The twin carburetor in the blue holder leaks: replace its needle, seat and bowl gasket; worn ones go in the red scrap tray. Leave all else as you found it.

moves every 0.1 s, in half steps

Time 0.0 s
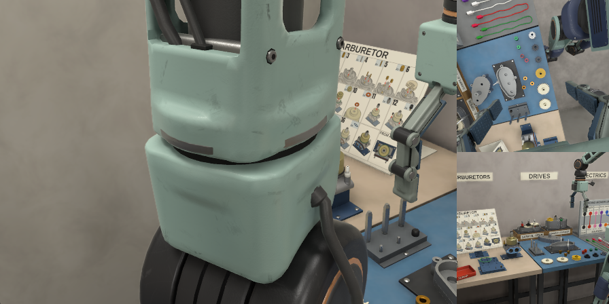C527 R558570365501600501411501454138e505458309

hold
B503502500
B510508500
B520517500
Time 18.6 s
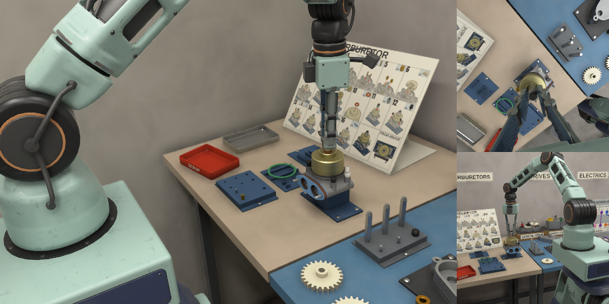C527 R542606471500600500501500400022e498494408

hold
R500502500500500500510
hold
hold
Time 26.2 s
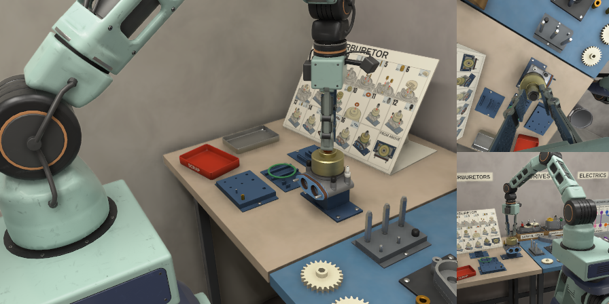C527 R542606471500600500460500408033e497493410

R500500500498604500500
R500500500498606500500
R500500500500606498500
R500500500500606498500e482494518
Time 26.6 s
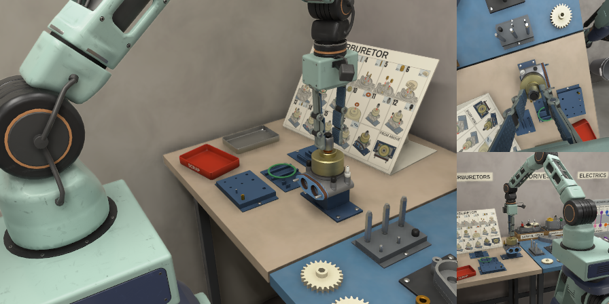C527 R542606471500600500406500465033e492491415

R500500500498606500500
R500500500498606500500
R500500500498606500500
R498500500500606500500
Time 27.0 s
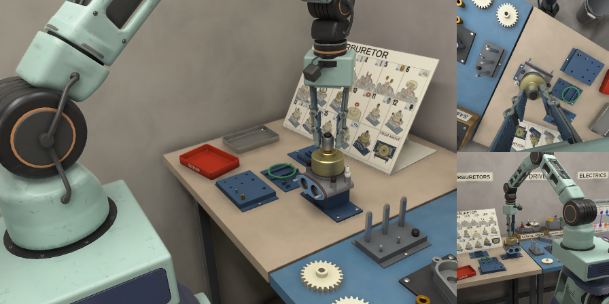C527 R542606471500600500409500542033e488491420

R500500500500606498500
R500500500498606498500
R500500500498606500500
R500500500500606500500
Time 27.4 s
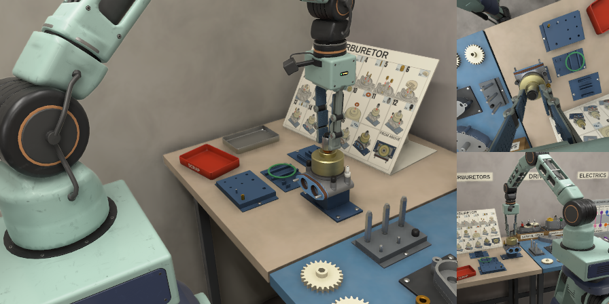C527 R542606472500600500467500595033e483491425

R500500498500606498500
R500500498498606498500e482504520
R500502500498606500500
R500502500500608500500
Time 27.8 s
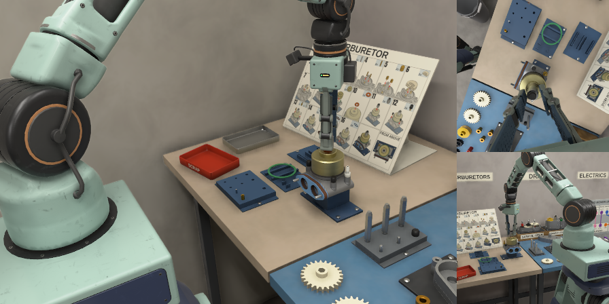C527 R542606471500600500545500589033e479492430

R500500502500606498500
R500500500498606498500
R500500500498606500500
R500500500500606500500
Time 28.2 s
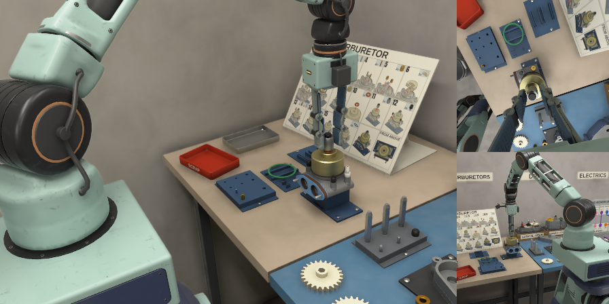C527 R542606472500600500596500529033e475494435

R500500500500604498500
R500500500498606498500
R500500500498598500481
R500500500500560500500
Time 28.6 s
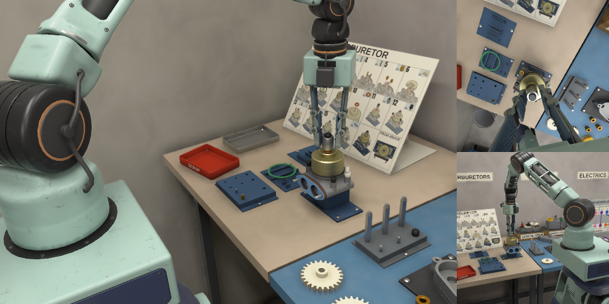C527 R542606472500600500591500457026e470497441

R500500500500522500500
R502500498500504498500
hold
hold
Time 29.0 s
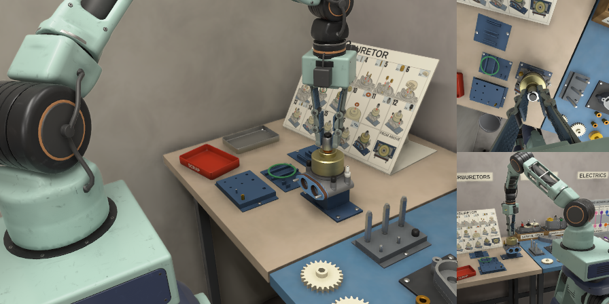C527 R542606472500600500589500454023e470497441

R502500498500492500500
R502500498500454500500
R502500498500416500500
R502500498500396500500
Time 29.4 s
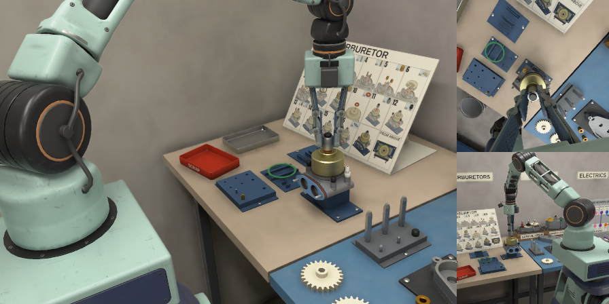C527 R542606472500600500600500493023e471496439

R502500498500392500500e525484471
R502500498500390502500
R504502498500392502500
R504502498502392502500
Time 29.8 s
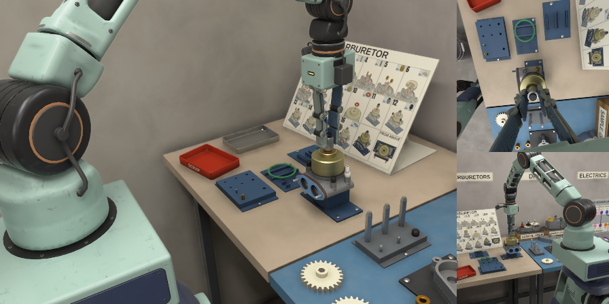C527 R542606472500600500574500567023e476493434

R504502498502392502500
R504502500500392502500
R504502500500390500500
R504502500500390500500
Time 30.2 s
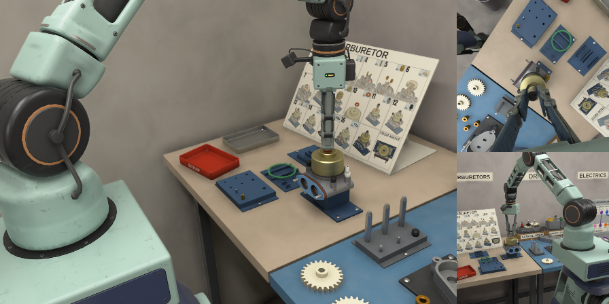C527 R542606471500600500503500600023e480491428

R504502500500392500500
R504502500502392502500
R504502502502392502500
R504502502502392500500
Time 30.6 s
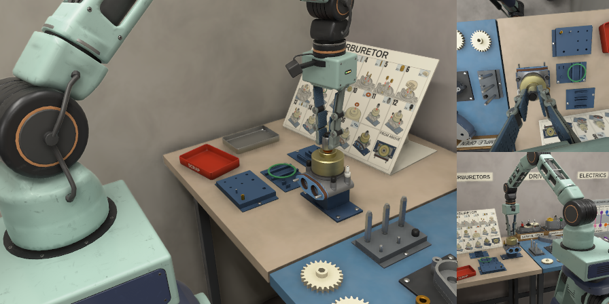C527 R542605471500600500430500572023e484491424

R504502502502392500500
R504502502502392502500
R502502502502390502500e529504469
R502502502502392502500
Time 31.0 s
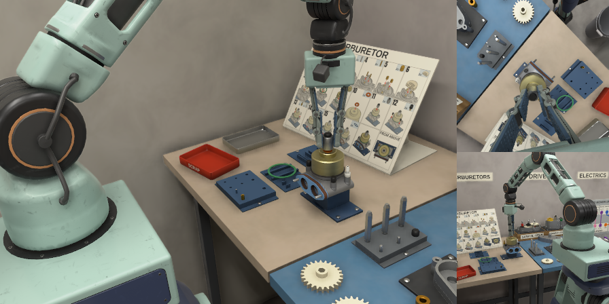C527 R542606471500600499400500500023e489491418

R502502502502392502500
R502502502502392502500
R502502502502392502500
R502502502502390502500
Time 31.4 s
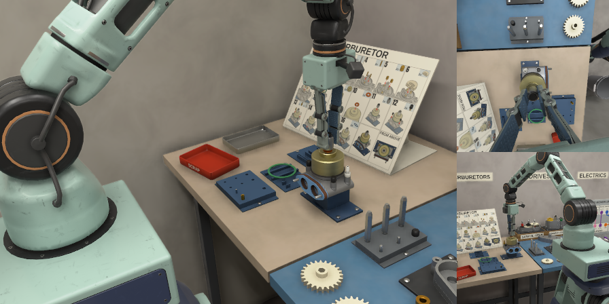C527 R542606471500600500431500428023e493492413

R502502502502392502500
R500502502500392502500
R500500502500400502500
R500500502502436500500
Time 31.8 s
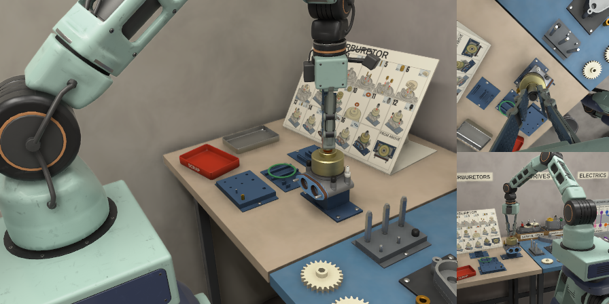C527 R542606471500600500497500400023e498494409

hold
R500502500500496500500
hold
R500502500500500500510
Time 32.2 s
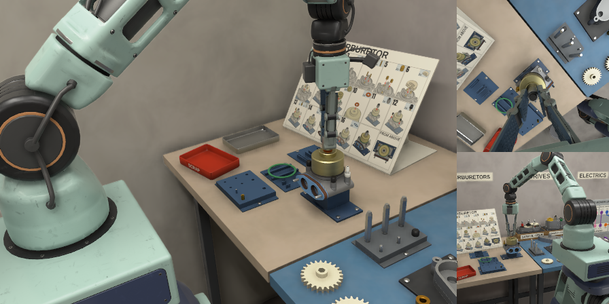C527 R542606471500600500502500400023e498494408

hold
hold
hold
R500498500500508500500
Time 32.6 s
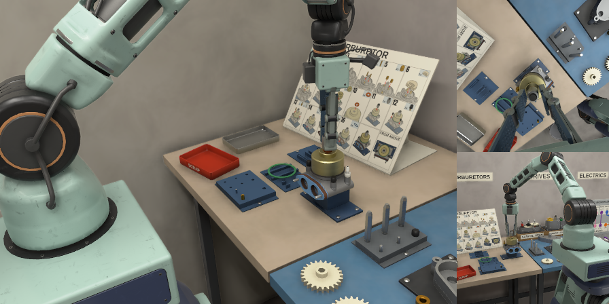C527 R542606471500600500501500400033e498494408

R500498500500546500500
R500500502500584500500
R500500502500602500500e486494518
R500500500500606500500
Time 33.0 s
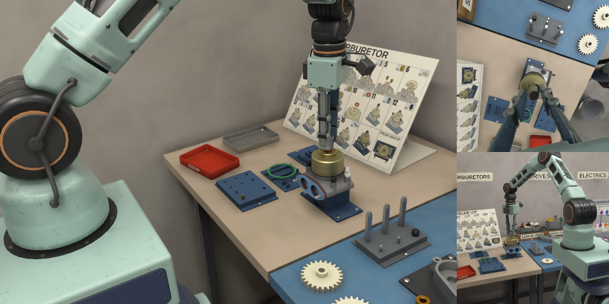C527 R542606471500600500442500418033e496493411

R502500498498606500500
R500500500498604500500
R500500502498606498500
R500500500498606498500
